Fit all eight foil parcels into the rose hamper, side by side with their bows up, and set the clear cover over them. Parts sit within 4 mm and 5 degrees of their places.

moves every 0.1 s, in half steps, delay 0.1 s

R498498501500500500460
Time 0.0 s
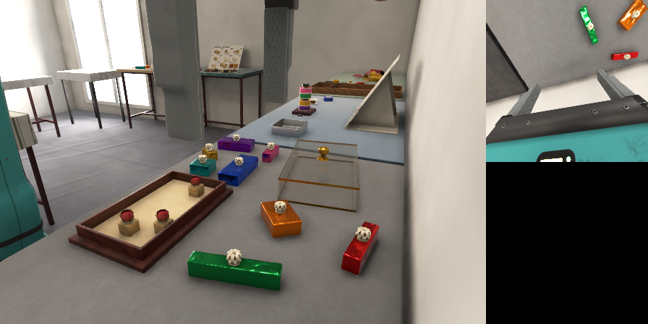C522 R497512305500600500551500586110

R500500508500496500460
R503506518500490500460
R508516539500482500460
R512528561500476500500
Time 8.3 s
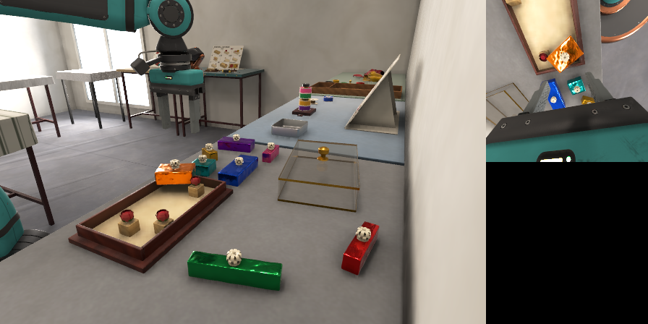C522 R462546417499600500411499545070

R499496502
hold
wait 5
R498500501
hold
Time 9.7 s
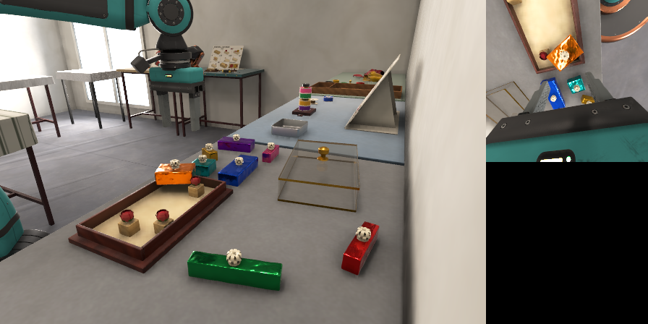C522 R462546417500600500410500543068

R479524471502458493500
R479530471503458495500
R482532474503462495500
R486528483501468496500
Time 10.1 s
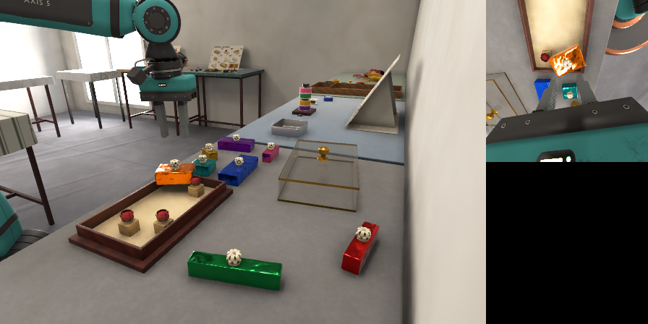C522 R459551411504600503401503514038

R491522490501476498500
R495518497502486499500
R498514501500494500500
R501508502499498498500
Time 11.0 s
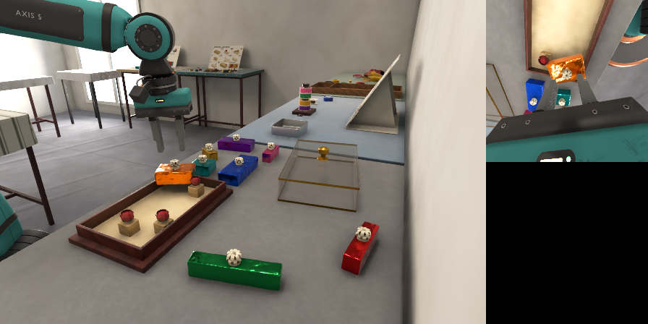C522 R458556410505600505400505500038

R501522504
R501530502
R498534501
R498532501
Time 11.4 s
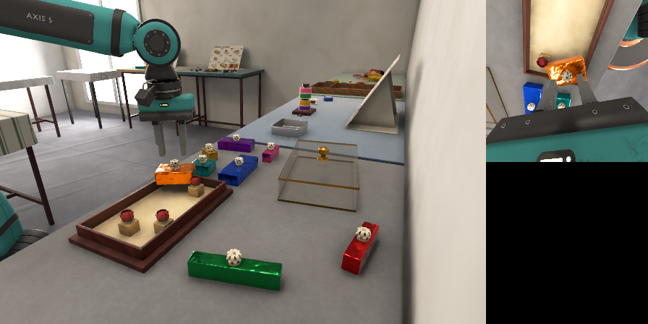C522 R458561410502600500400502500038

R500524500
R498516501
R498508501
hold
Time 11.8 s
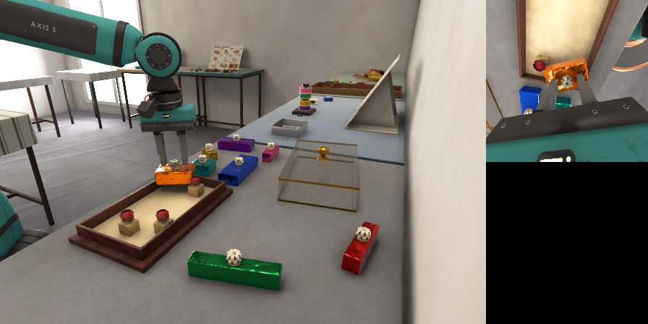C522 R458565410502600500400502500038

hold
hold
R498498501500500500462
hold
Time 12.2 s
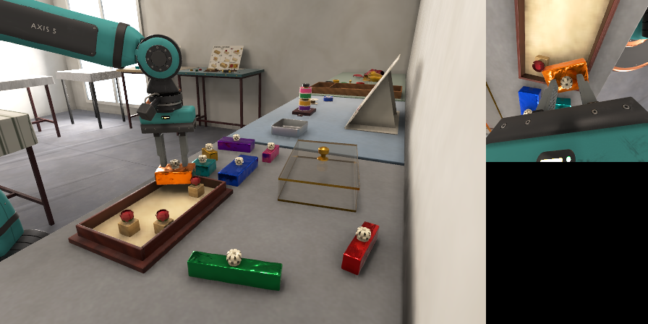C522 R458566410502600500400502500036

hold
hold
R498490501
R498474501
R498462501500502500500
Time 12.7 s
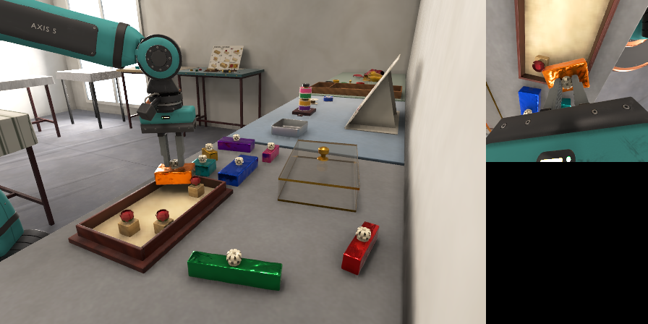C522 R458565410502600500400502500021

R496458501500506500500
R498464501501514502500
R498476501499524504500
R502486501499534504500
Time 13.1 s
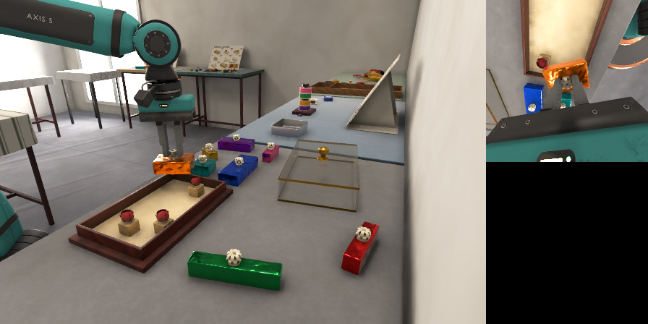C522 R458559410502600500400502503021

R503492503499538504500
R503494503501538504500
R503496503501536504500
R502496501503532503500
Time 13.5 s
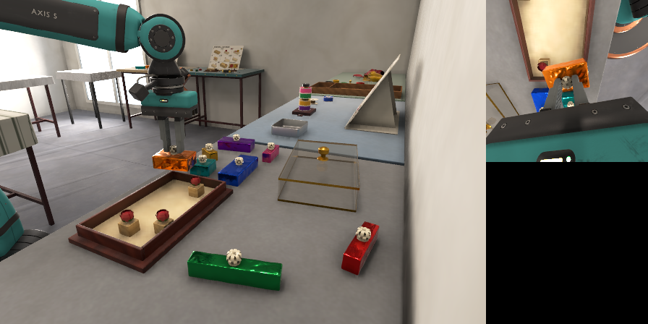C522 R459557410499600500403499526021

R501498502501526502500
R498500501501518502500
R498502501500510500500
R498504501500506500500
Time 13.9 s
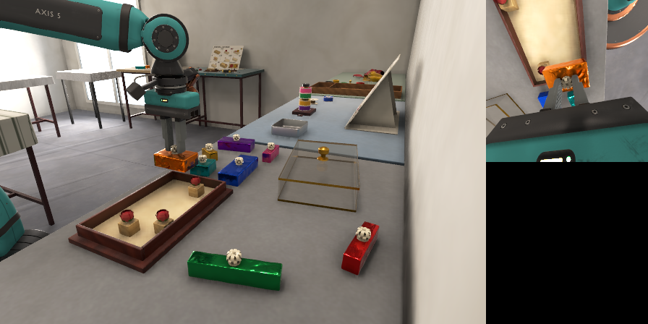C522 R459557411497600501410496543021

hold
hold
hold
R498510501
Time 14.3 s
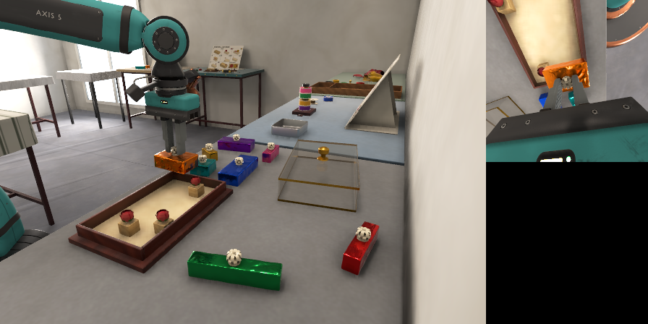C522 R459558411497600501411497545021

R498522501
R498530501
R498530501
R498524501
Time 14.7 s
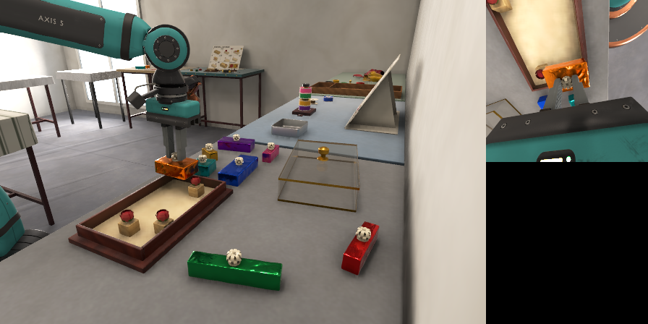C522 R459562411497600501411497545021

R498518501
R504508499
R506504498
R506506498
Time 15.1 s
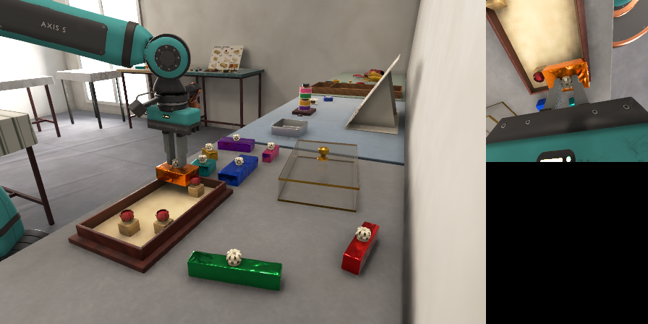C522 R460565410497600501411497545021

R500514500499500498500
R496520507499500496500
R495522512498498494500
R495520512498498494500
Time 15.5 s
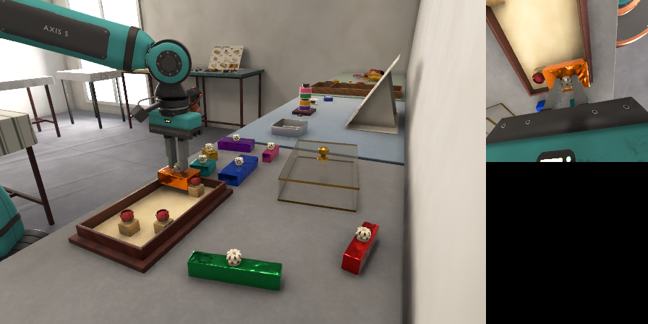C522 R460569411498600501411498545021

R495516506
hold
hold
R499500502500500500500
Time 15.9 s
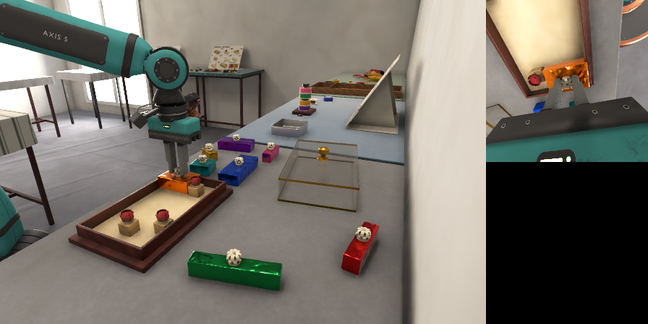C522 R459571412500600500410500545021

hold
hold
R499498502502500499517
hold
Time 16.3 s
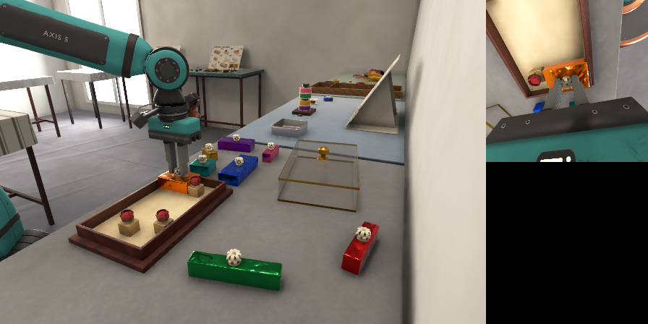C522 R460571412500600500411500545028

hold
hold
R498496501
R498488501
R498476501
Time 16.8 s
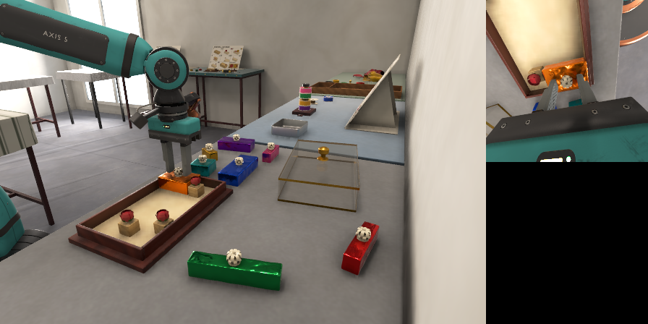C522 R460571412500600500410500545038

R500460500
R507448496
R526452482500496500500
R546464467498494501500
